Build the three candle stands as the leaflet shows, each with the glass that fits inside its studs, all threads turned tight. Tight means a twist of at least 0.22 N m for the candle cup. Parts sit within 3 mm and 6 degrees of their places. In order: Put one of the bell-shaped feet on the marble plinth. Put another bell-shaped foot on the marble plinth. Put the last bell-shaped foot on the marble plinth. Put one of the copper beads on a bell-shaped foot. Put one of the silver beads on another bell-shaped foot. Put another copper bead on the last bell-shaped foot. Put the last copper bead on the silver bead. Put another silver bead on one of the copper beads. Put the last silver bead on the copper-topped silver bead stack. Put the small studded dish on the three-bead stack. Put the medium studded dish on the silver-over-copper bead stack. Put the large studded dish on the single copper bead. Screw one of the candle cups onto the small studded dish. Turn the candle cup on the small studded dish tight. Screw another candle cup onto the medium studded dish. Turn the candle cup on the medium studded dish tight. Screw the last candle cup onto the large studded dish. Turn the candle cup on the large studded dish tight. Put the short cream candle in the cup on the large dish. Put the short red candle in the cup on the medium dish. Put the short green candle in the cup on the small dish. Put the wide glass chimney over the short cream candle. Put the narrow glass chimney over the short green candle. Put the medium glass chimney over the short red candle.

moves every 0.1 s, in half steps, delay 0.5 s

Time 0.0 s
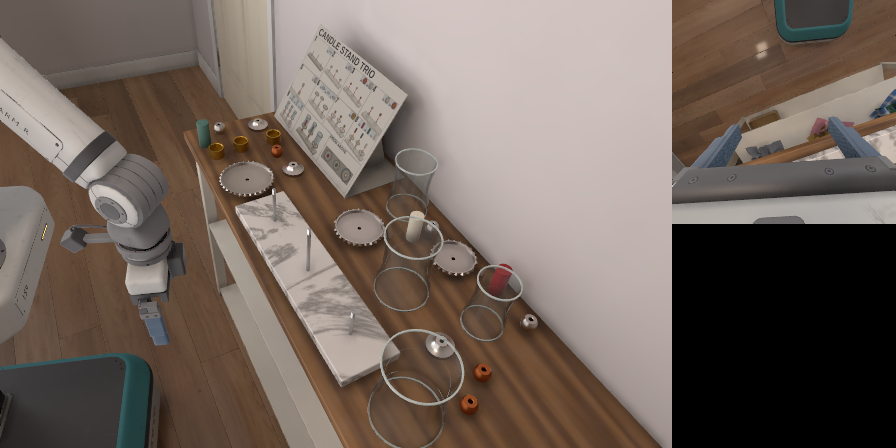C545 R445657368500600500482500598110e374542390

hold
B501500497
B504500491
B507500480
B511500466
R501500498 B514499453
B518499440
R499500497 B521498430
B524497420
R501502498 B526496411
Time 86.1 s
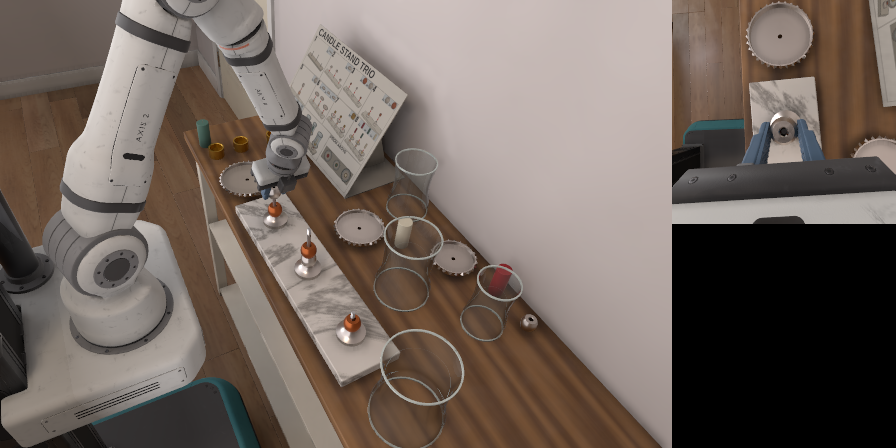C545 R476686468480592535587500549032e457550416

hold
hold
hold
R500496500
R500474500
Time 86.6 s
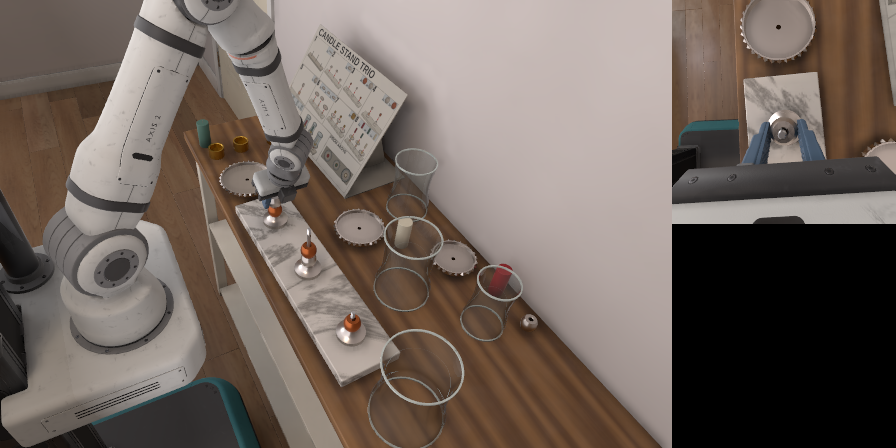C545 R476692468481592535587500549032e461553419

R503448499500498500500
R509422493498492499500
R520410486496486499500
R541416474494482498500
R561430464493480495500
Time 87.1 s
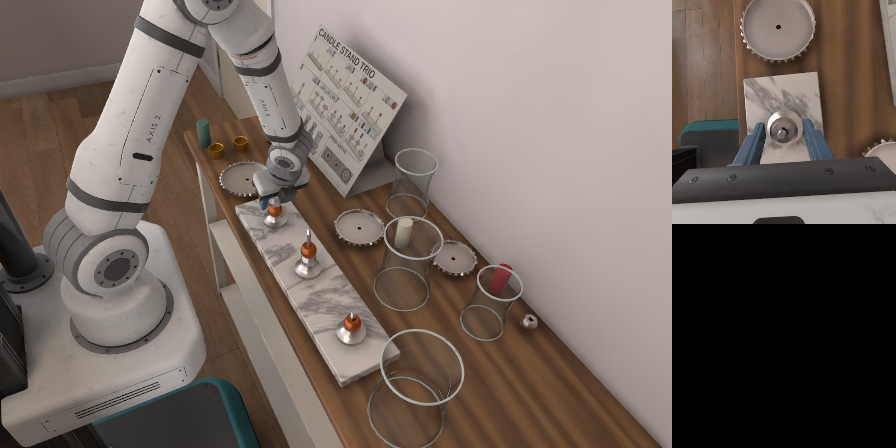C545 R476691468481592535587500549046e460553419

R577450455493478495500
R585466449493474495500
R591482447493472495500
R592492448492472493500
R592498448493470491500
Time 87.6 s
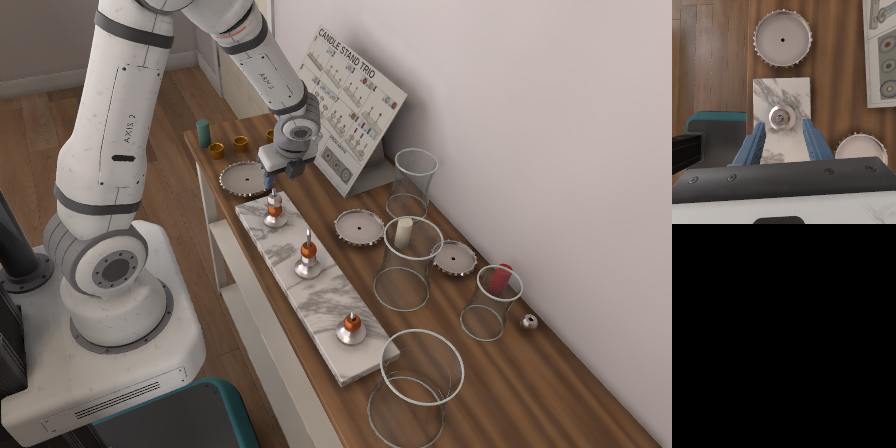C545 R481672465479593531583500556046e451545407

R591498447494468492500
R593500446494468492500
R595500446493468489500
R594500448493466489500
R592498448495466490500
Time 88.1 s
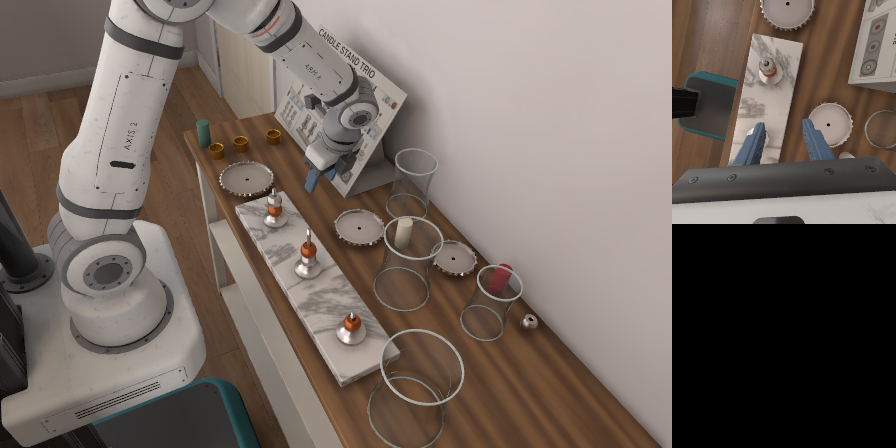C545 R504663452477595520567500574046e458546402

R592498448495468490500
R594498448498468489500
R594500448498468489500
R594500448498470489500
R594498450498472489500
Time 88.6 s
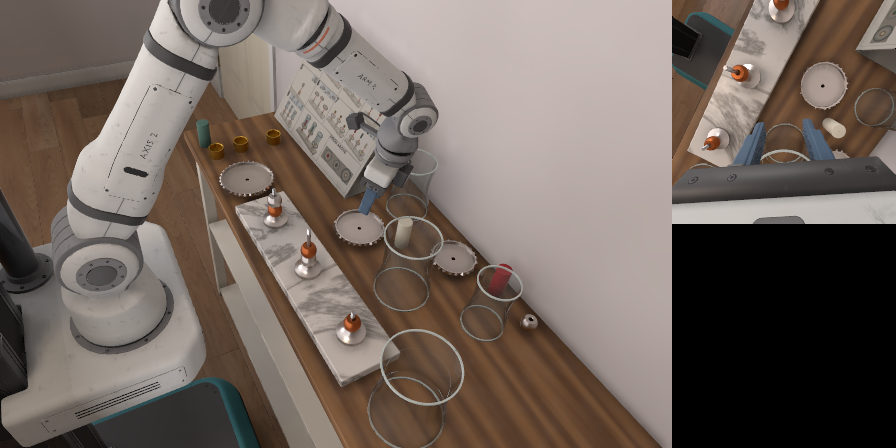C545 R529663438481598509542500591046e471552401

R594498450500472489500
R594502450499474491500
R594508450501476492500
R591518451501478492500
R583530455501482492500
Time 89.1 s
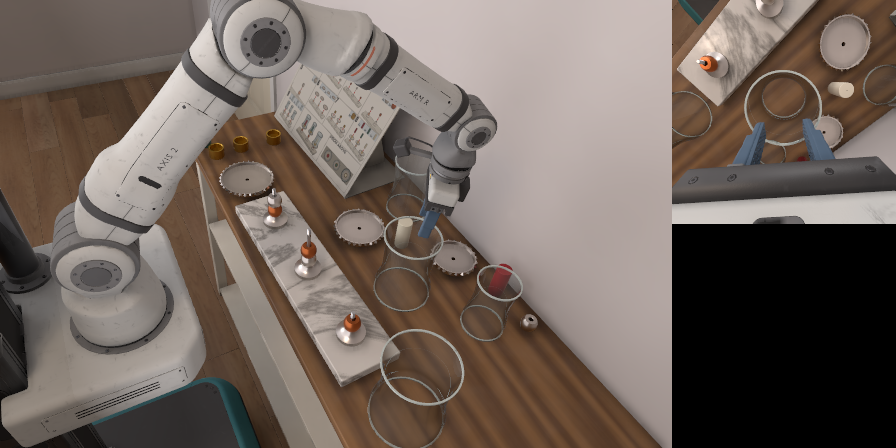C545 R555662423489599502514500599046e483559398

R560540468500486494500
R533540484499490496500
R512524496
R503508499
hold
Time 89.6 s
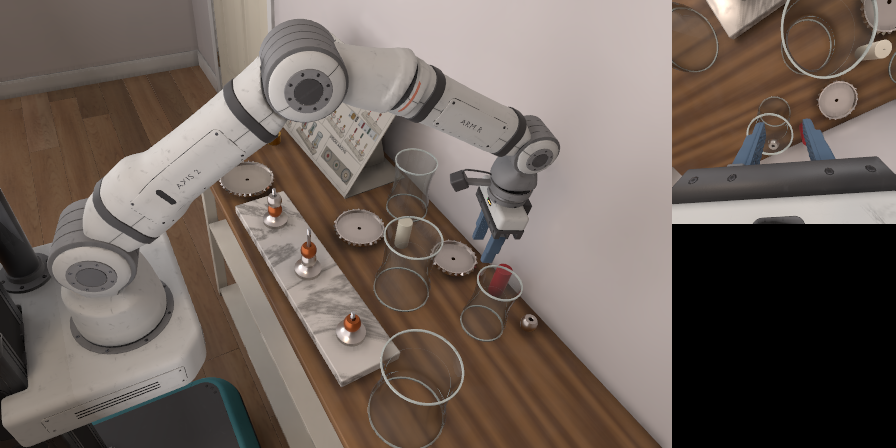C545 R580664410496600500490499600046e497571393

hold
R500526500501500498491
R501550498
R501560498
R500550500
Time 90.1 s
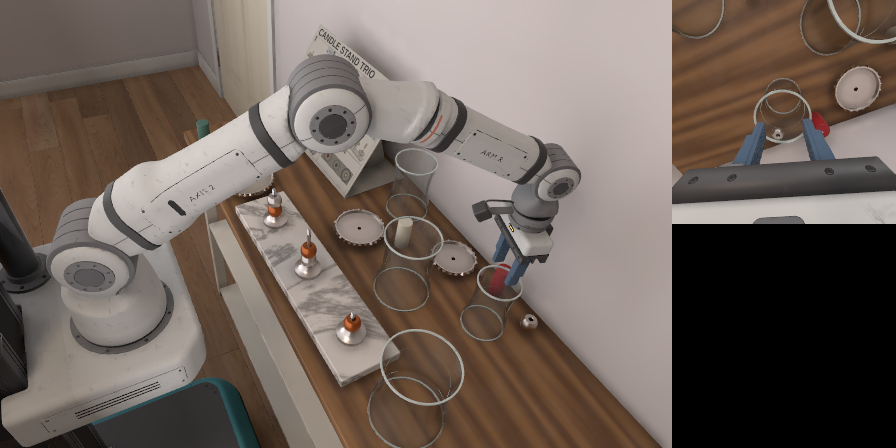C545 R589671405499600500483500598046e503579391

R500528500
R500508500
hold
hold
hold
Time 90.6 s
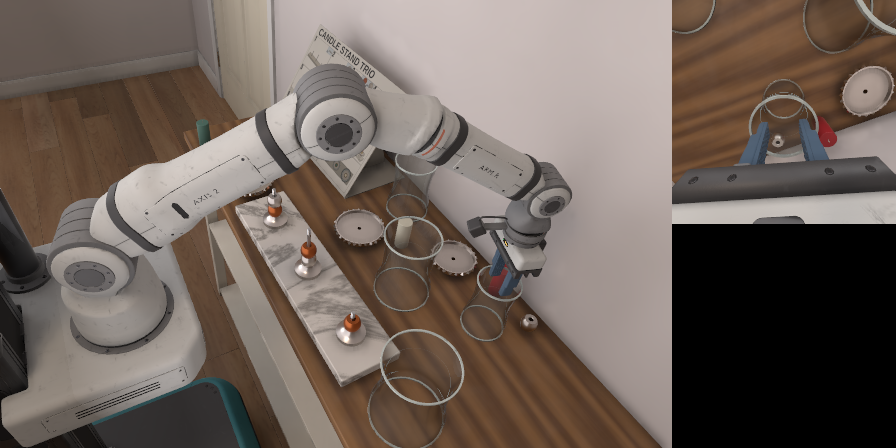C545 R589681405500600500483500598037e505582392

hold
R498500499500500500517
hold
hold
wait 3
R498484499
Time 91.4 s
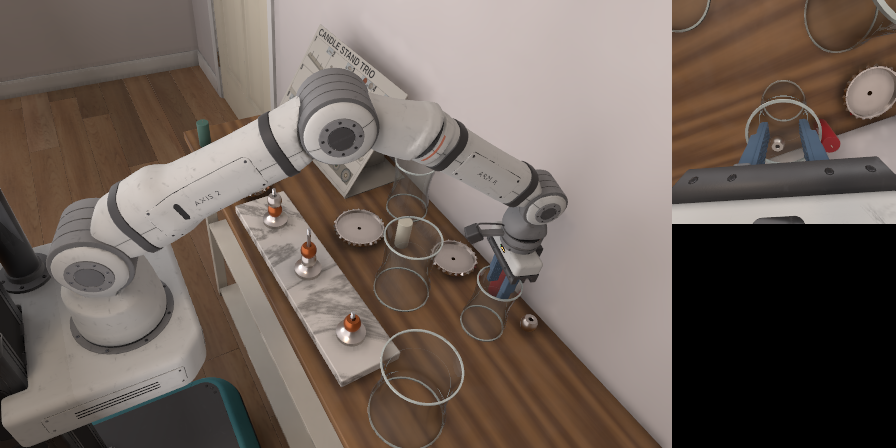C545 R589684405500600500483500598041e506584392

R495460496
R475444487
R445448470
R422470458
R409496451
R417516458
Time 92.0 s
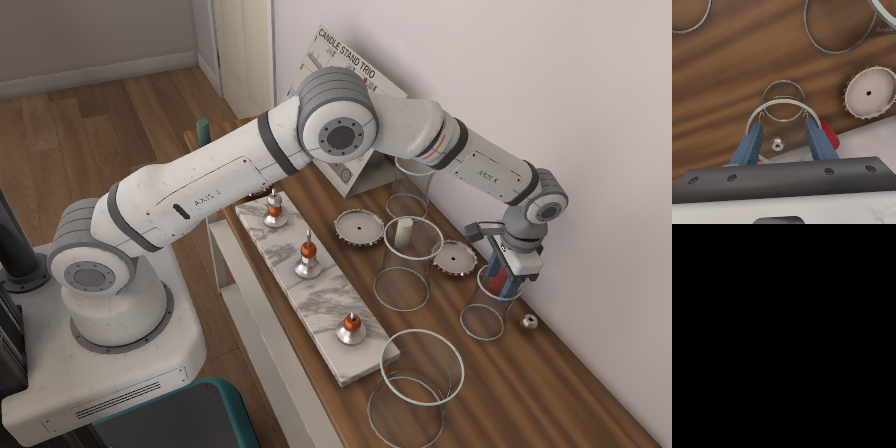C545 R589682405500600500483500598052e506583392

R440528471
R468528482
hold
hold
hold
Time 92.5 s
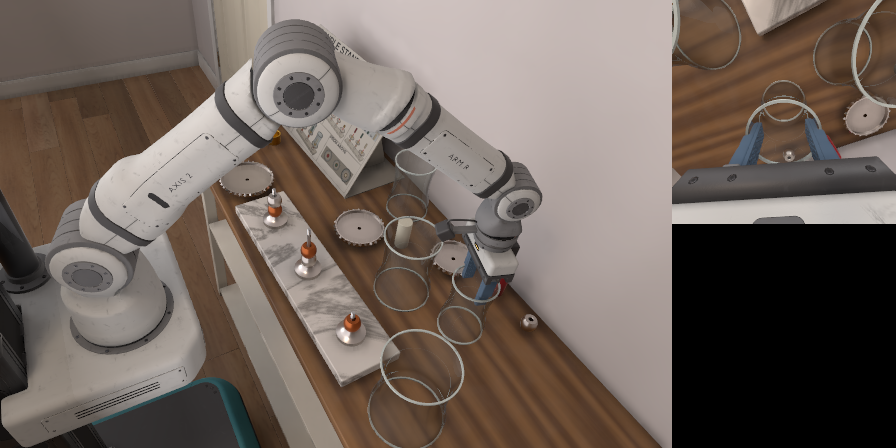C545 R571675395500600500483500598052e494567387

hold
R498510499
R496522499
R498524499
R500514500
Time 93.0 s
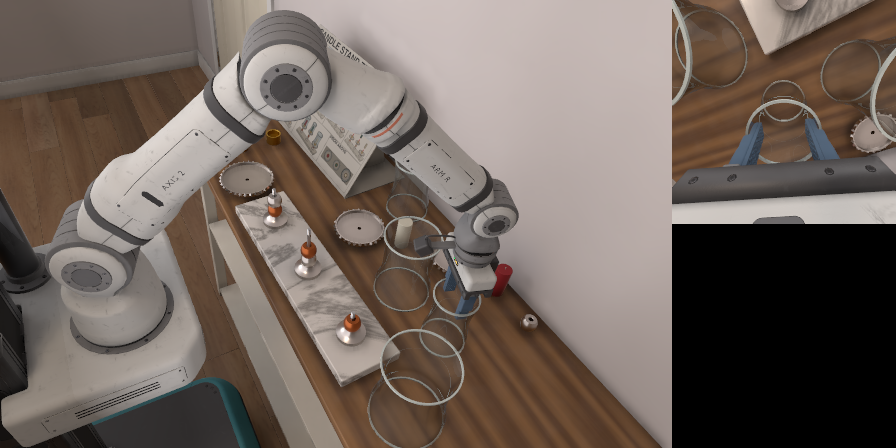C545 R565679392500600500483500598052e491564385

R500506500
hold
hold
R500500500499500502490
R500500500500500500490
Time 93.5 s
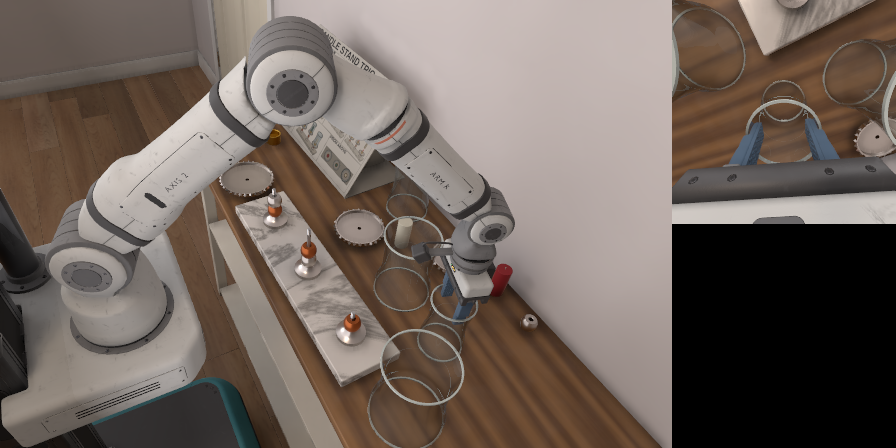C545 R565683392500600500483500598052e492566385

R498500499500500500490
R498500499500500500490
hold
hold
hold
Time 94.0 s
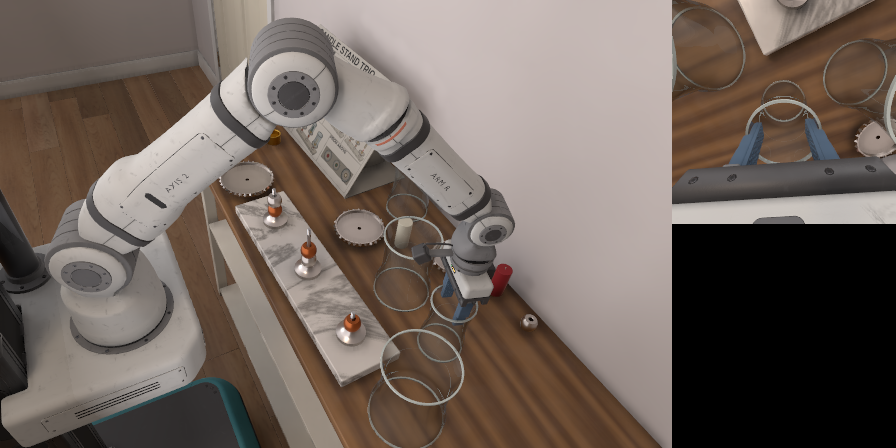C545 R565683392500600500483500598051e493566385

hold
R500486500
R500462500
R512448502
R530452506501496498500
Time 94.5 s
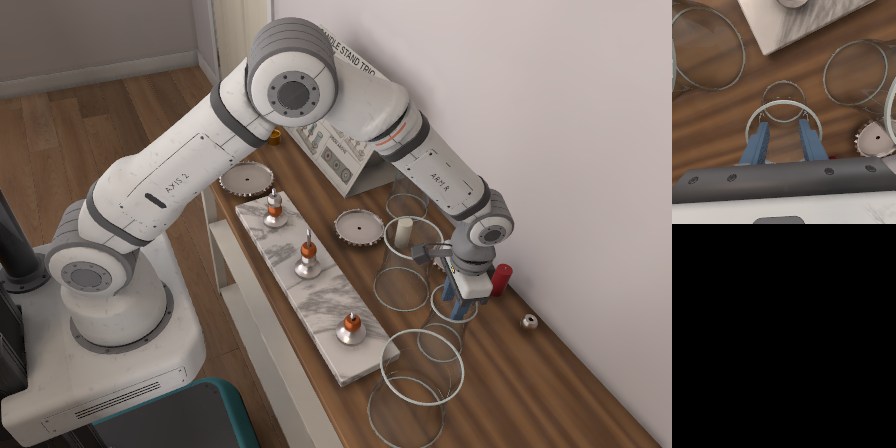C545 R565684392500600500483499598037e493566385

R556476511500492494500
R581504518501488492500
R596526521503486491500
R598540522504484489500
R596546521503484486500
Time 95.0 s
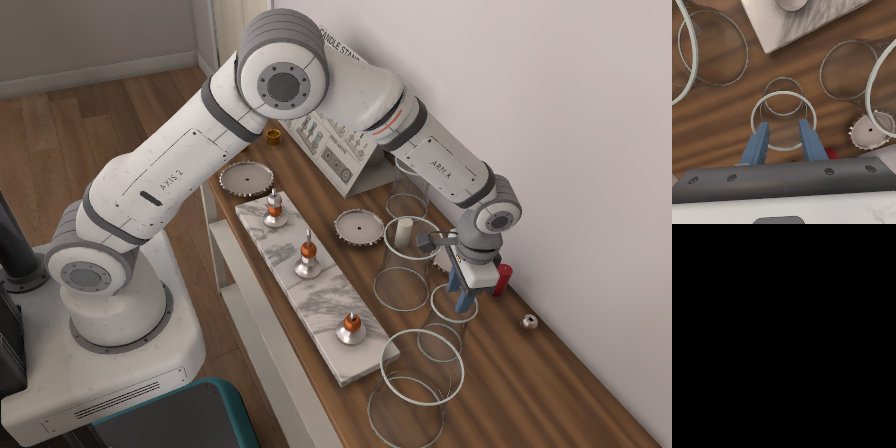C545 R567676392500600501482500598037e490564385

R594548522505484487500
R592554522505484487500
R589558518504484489500
R574554517503488491500
R553550512503492492500
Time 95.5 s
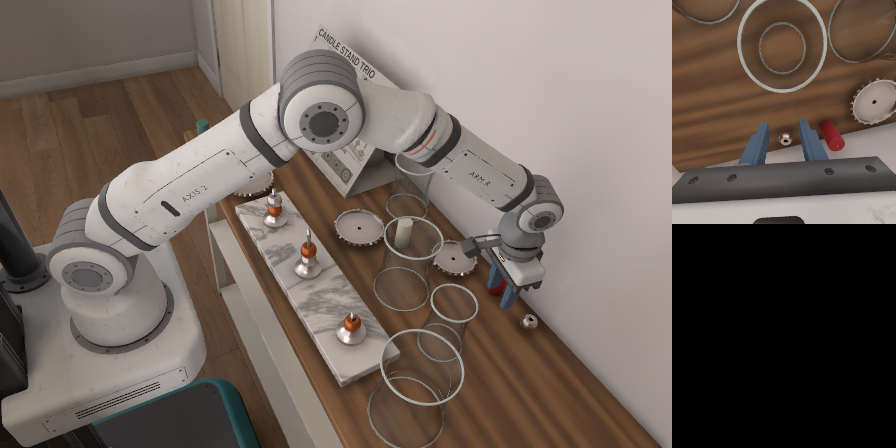C545 R589680398508600503470499595037e501576387

R530534506
hold
R503502499501500498500
hold
hold
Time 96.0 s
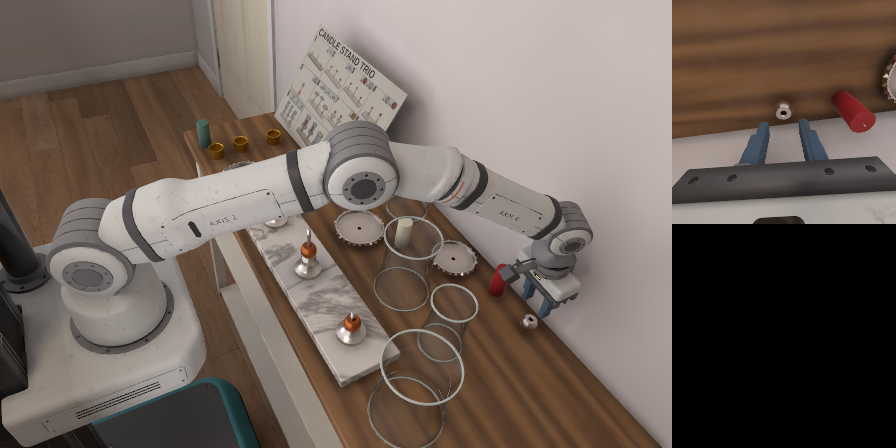C545 R611694403516598508458499591037e515601389

R496516501500500500517
R491534501
R493546502
R497548501
R500542500
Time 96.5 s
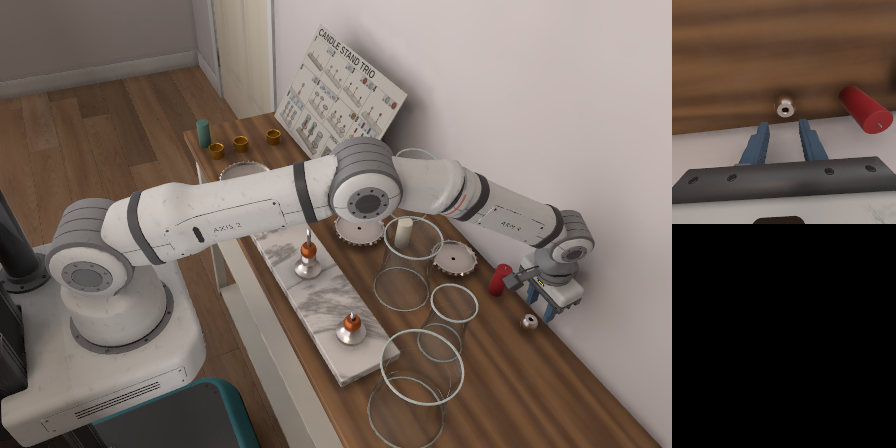C545 R614697404517598509457500590037e517607389

R500534500
R500518500
hold
hold
hold
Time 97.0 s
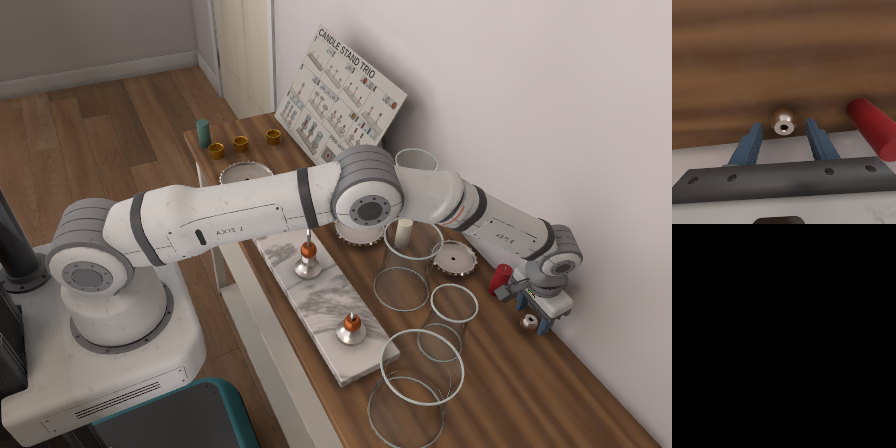C545 R613707404517598509457500590054e518611389

R500500500500500500476
hold
hold
hold
hold
hold
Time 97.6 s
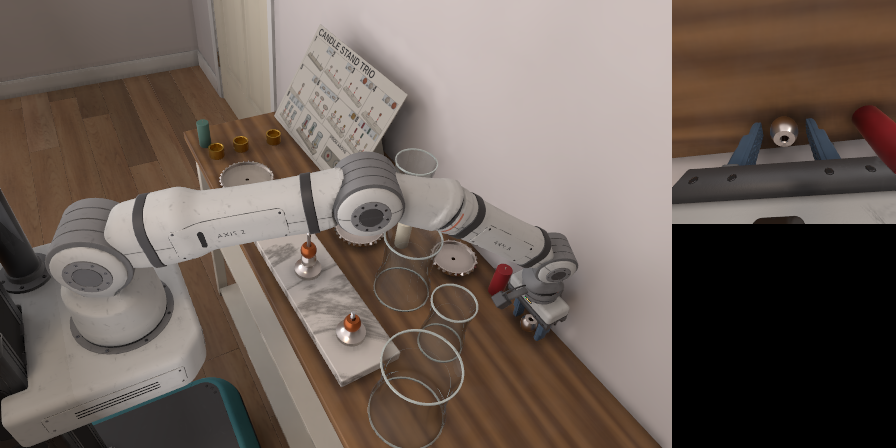C545 R613711404517598509457500590054e519614389

R500484500
R500456500500502500495
R498426499500504500500
R496404499500506500500
R494392500500506500500
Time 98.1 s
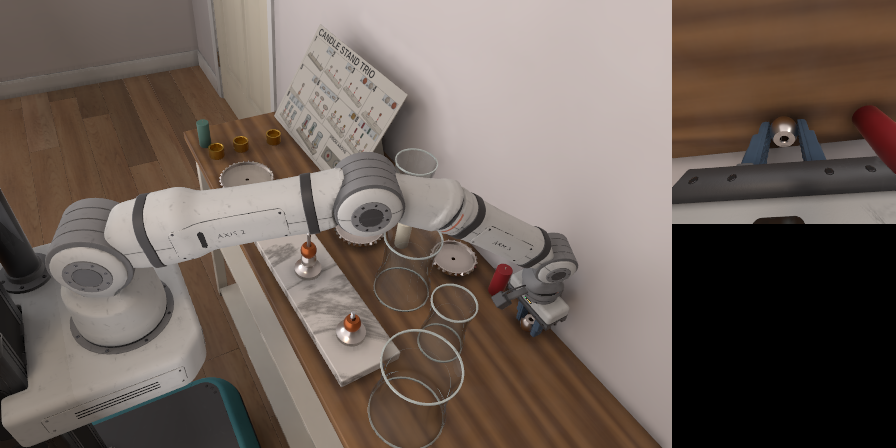C545 R613711404517598509457500590033e519614389

R484390503500508500500
R468396508500508500500
R449406512500510500500
R431418516500510500500
R414436521499510502500
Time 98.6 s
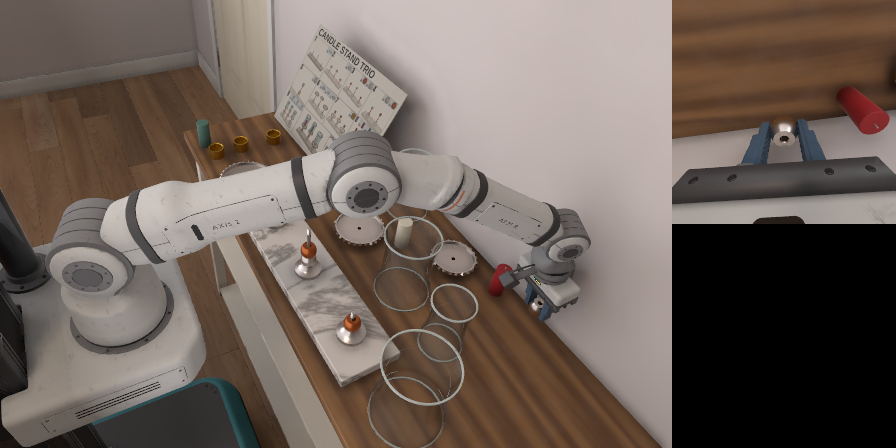C545 R613694404518598508460500592033e516605389

R405454524499510502500
R398472524499512502500
R394484524501512503500
R394488524502512501500
R394490524500512500500
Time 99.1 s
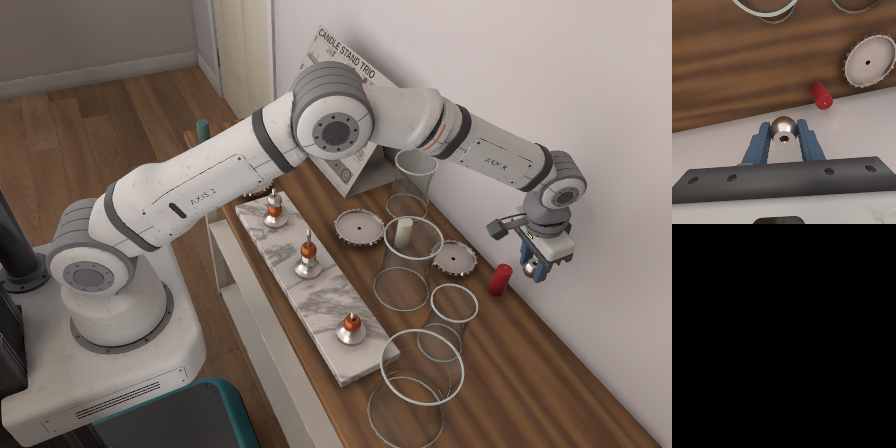C545 R600669407519598507468500595033e504581390

R391492526499512502500
R393492526499512502500
R394492524499512502500
R394490524499512502500
R393490526502512501500
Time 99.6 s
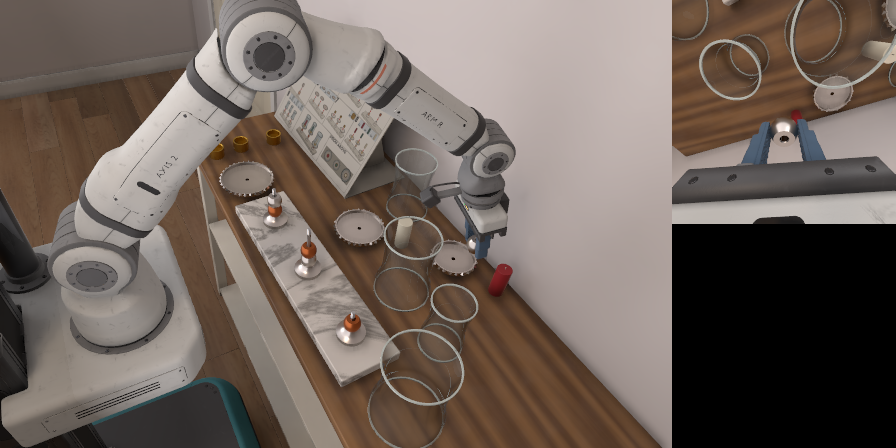C545 R572663413520598505479500598033e484559392

R393492526502510501500
R393492526499510502500
R393494526499510502500
R393496526499510502500
R394504524500508500500
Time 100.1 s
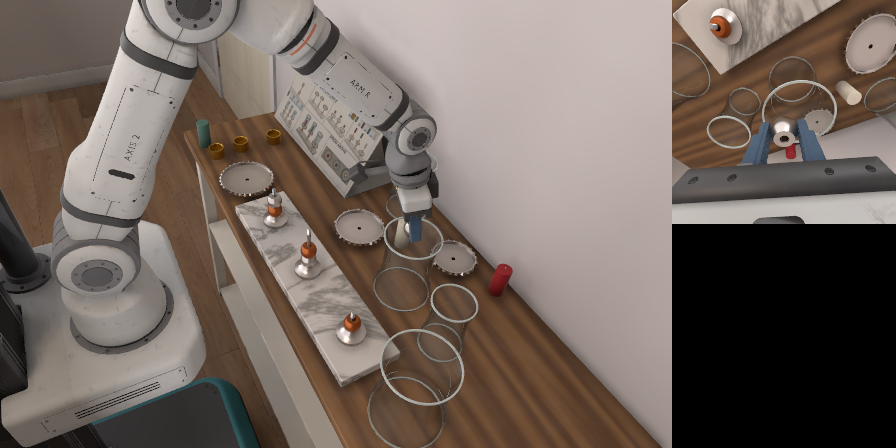C545 R543661420520598502490500599033e464547394

R397516523502506501500
R414528521501506503500
R446540515
R474536508499502502500
R490518503
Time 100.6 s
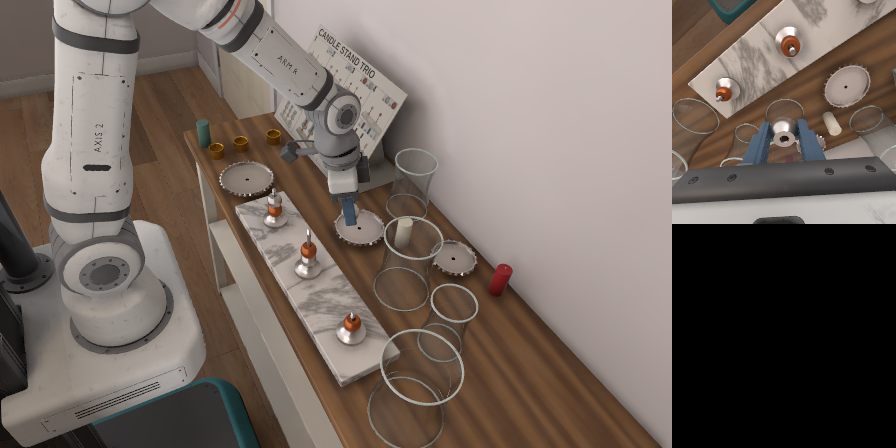C545 R514659426520598500499500600033e445539392

hold
hold
hold
hold
R502514501
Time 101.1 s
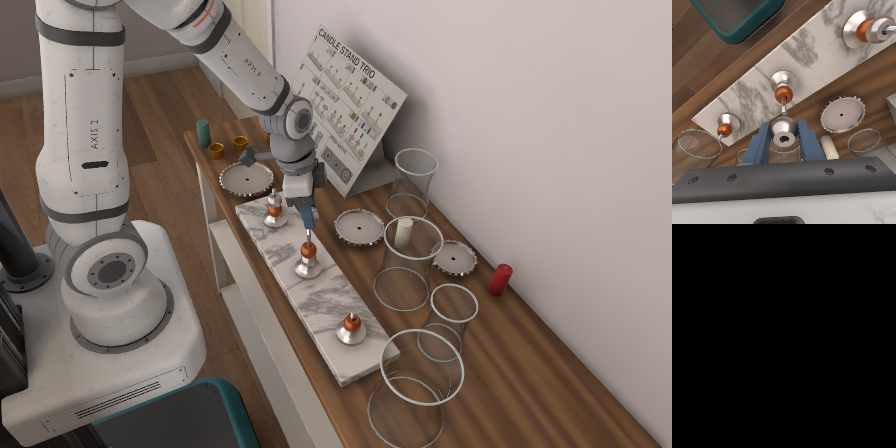C545 R498667430519598499503500600033e439538393

R502530501
R502532501
R500526500
R498538499
R500554500
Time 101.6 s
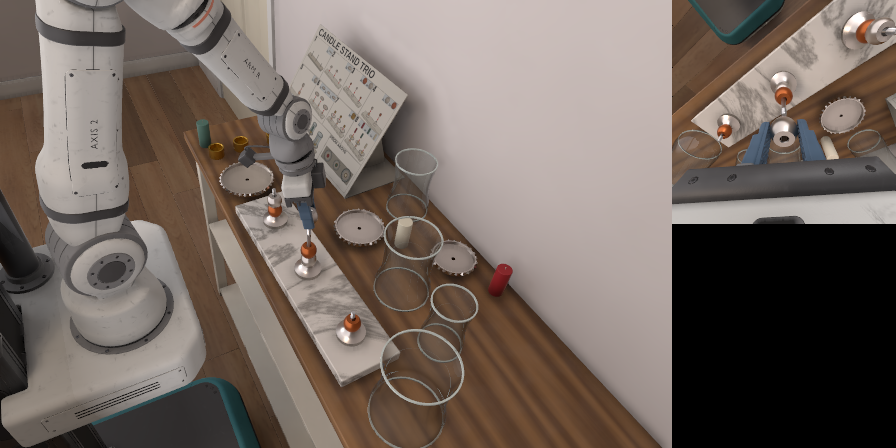C545 R498667430520598499503500600033e439538393

R500554500
R500540500
R500520500
hold
hold
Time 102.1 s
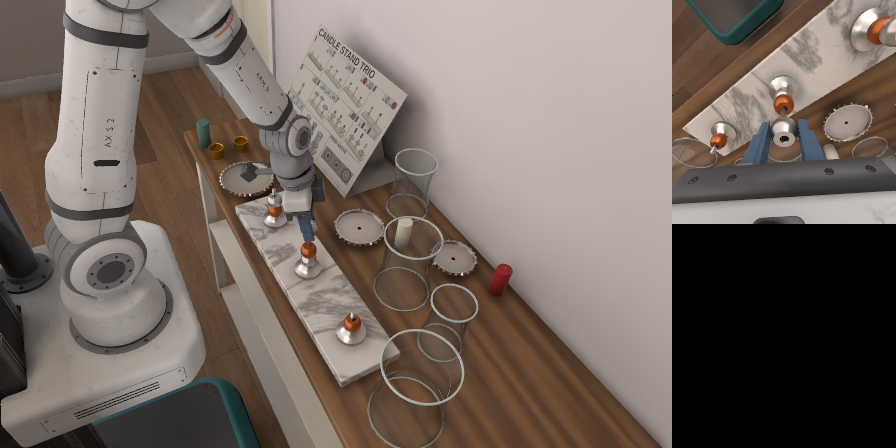C545 R498677430519598499503500600033e446541398

R500500500500500500524
hold
hold
hold
hold
hold
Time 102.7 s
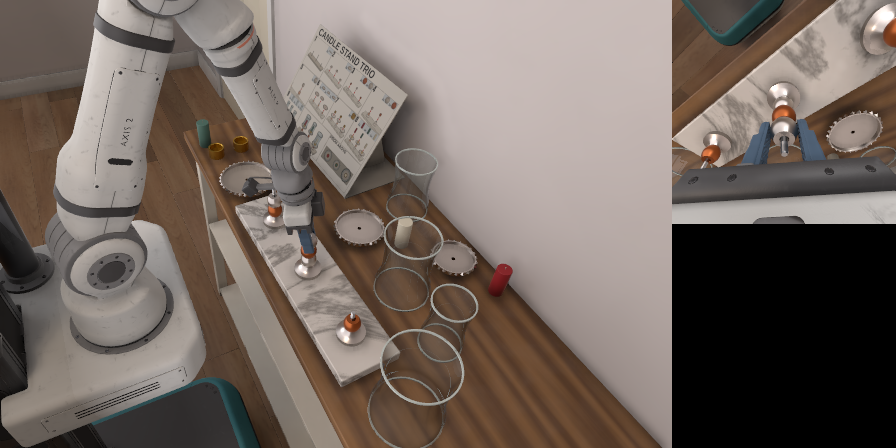C545 R498685430519598499503500600033e453544404

R500496500
R500474500
R504450501
R524436504
R551434507501502503500
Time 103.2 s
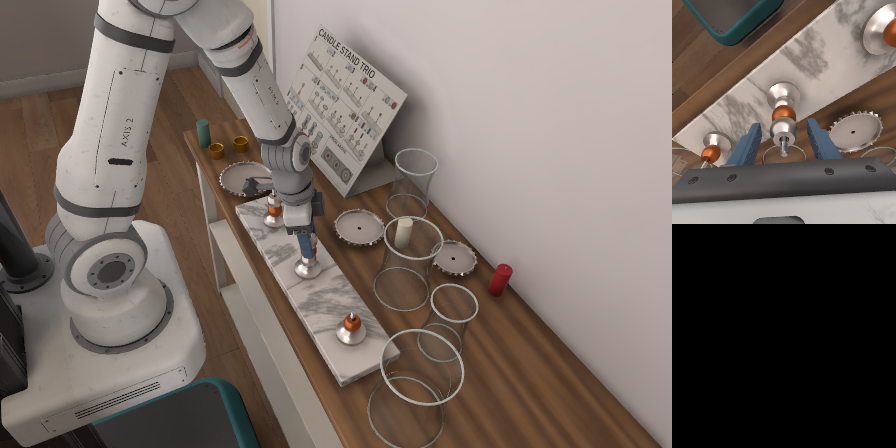C545 R498685430519598499503500600057e453544404

R576446514501502504500
R591460517501502504500
R600472518501502504500
R602478518501502504500
R600482518498500506500
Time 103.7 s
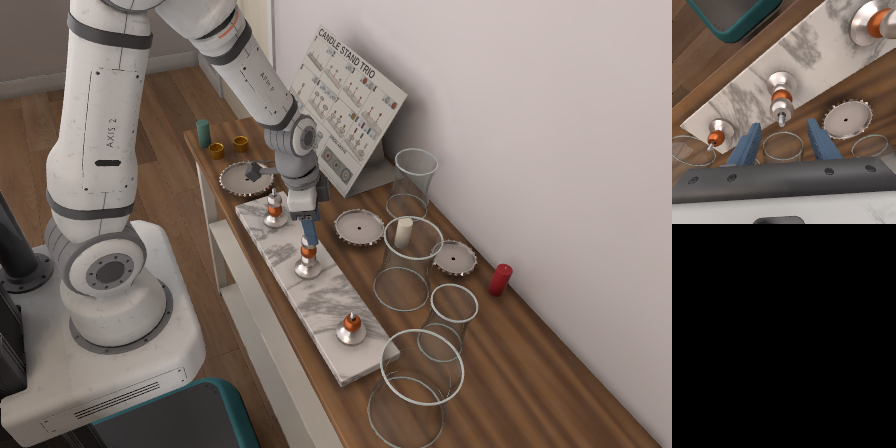C545 R502674431519598499503500600057e447541399

R602484518498500506500
R602486518501502504500
R602486518501502504500
R602486518501502504500
R603490519501502504500
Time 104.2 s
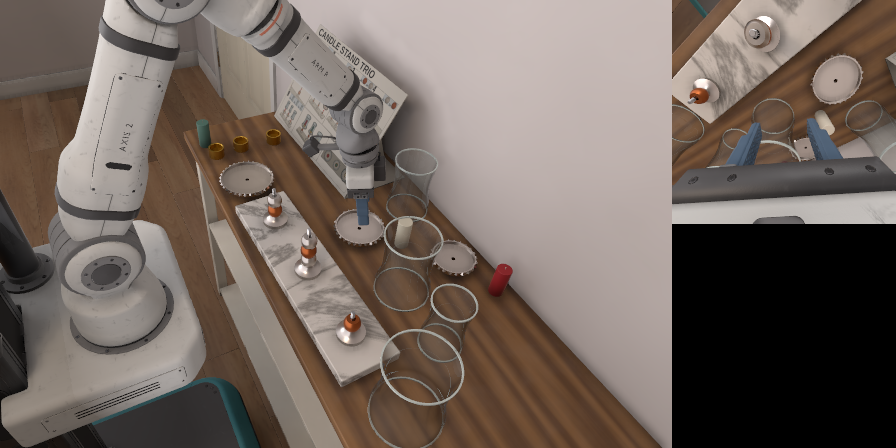C545 R527664436514599500505500600057e456544400

R602504518502502505500
R598520517501502504500
R585546517501502504500
R571568514501502504500
R552586510501502504500
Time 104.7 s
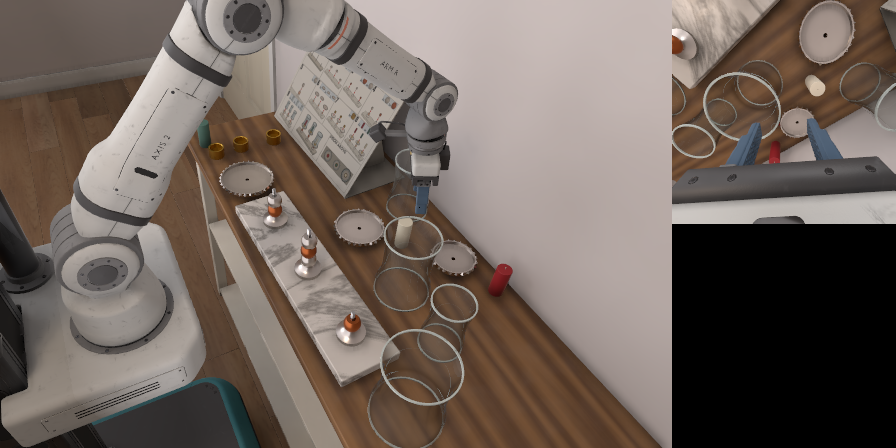C545 R554661441509600499506500600057e474555405

R533596507501502503500
R514602503501502503500
R504600501501502503500
R500582500
R500560500
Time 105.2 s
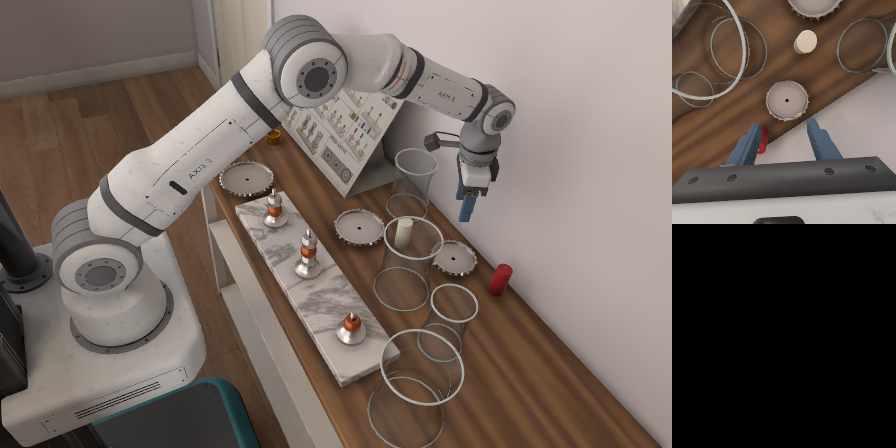C545 R577672445503600500508500600057e495575411

R498530499500500500500
hold
hold
hold
R500500500
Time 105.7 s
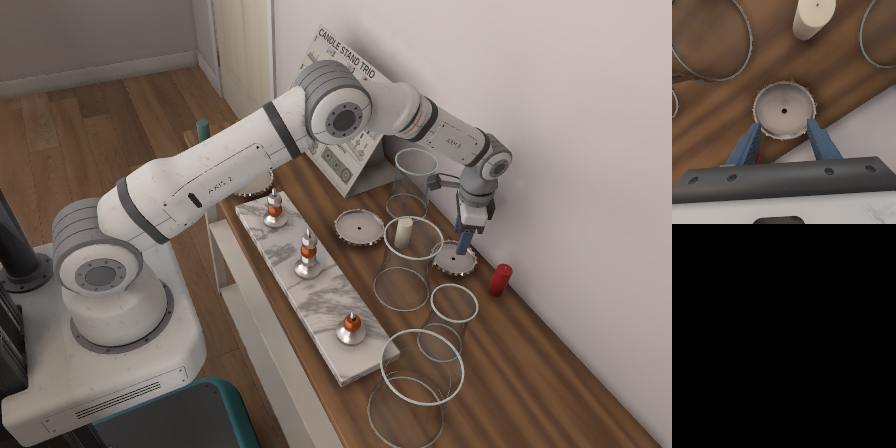C545 R580697446500600500510500600057e505592414

R500510500
R499530502
R499542502
R500544500
R500530500
R500514500
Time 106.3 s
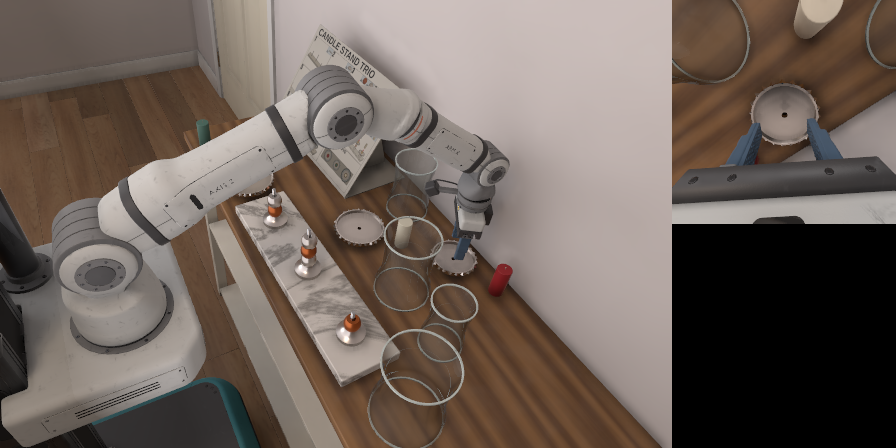C545 R580699446500600500510500600057e506594414

R500502500
hold
hold
R500498500500500500517
hold
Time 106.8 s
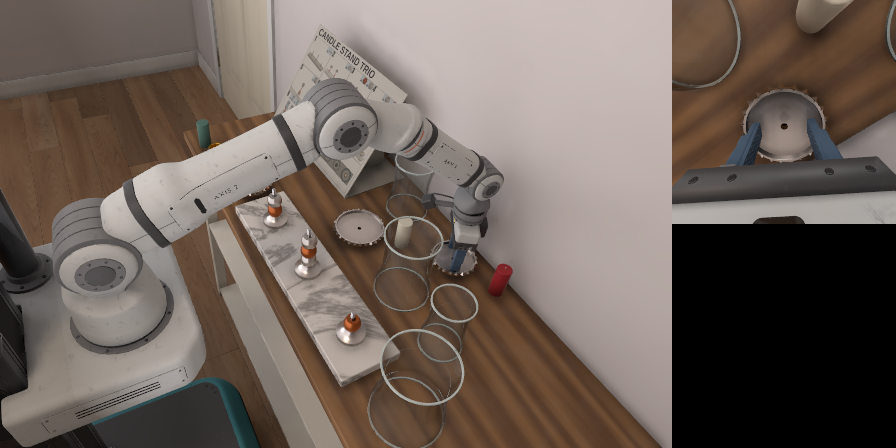C545 R580709446500600500510500600057e508600415

hold
hold
hold
hold
R498484499
R498456499
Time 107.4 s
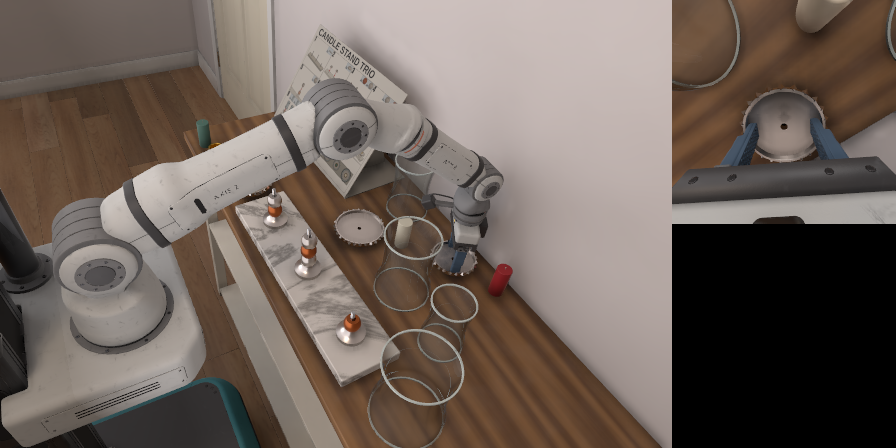C545 R580709446500600500510500600069e508600415

R500424500
R500400500
R500388500
R500386500
R496386499
R491386497
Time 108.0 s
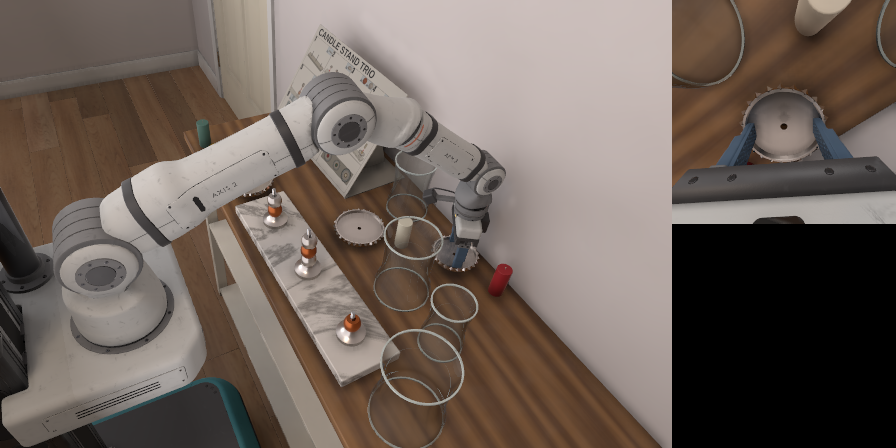C545 R580703446500600500510500600071e507597415

R476390496
R456400491
R432418487
R412442484
R398468482
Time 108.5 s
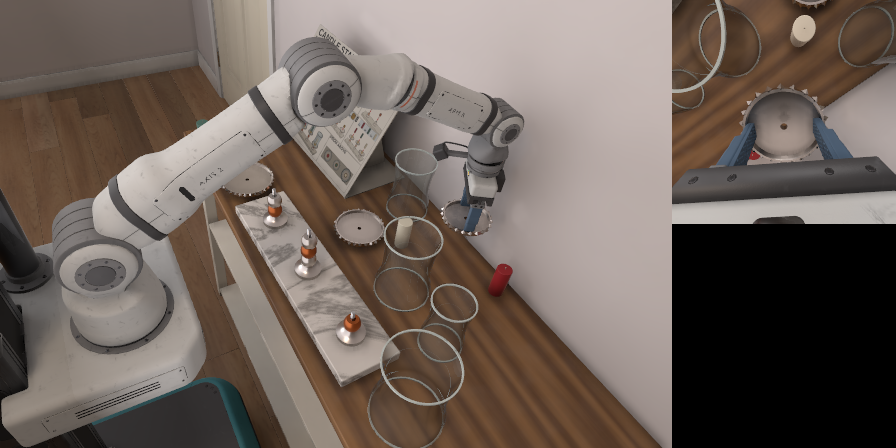C545 R580673446500600500510500600071e500583412

R393490480
R389506478
R388514480
R390516481
R391516479
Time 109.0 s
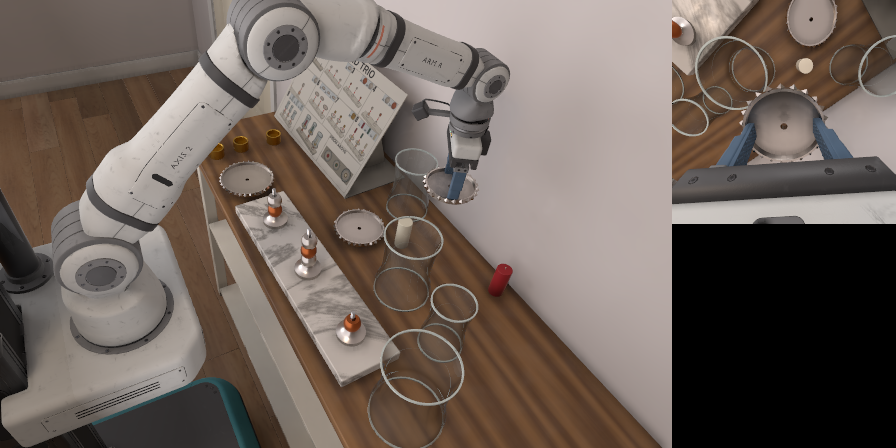C545 R563652443500600500510500600071e485564407

R391516479
R391516479
R393520480
R393526480
R409530483
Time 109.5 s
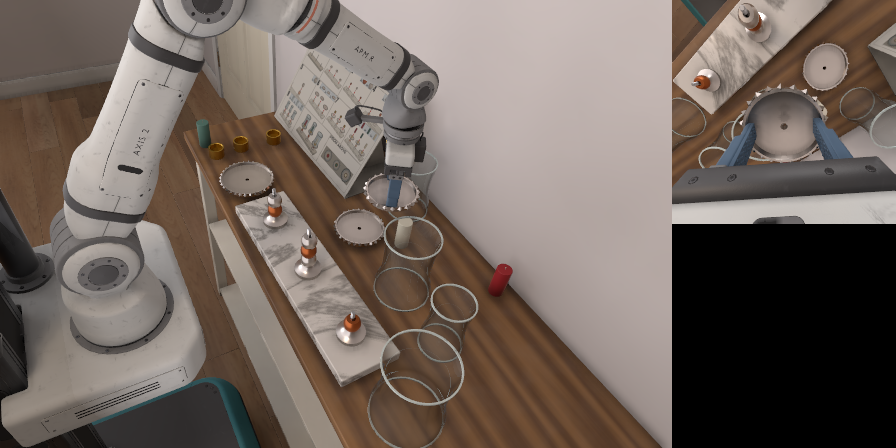C545 R534655437500600500510500600071e465548401

R432532487
R462526493
R486512497
R498502499
hold
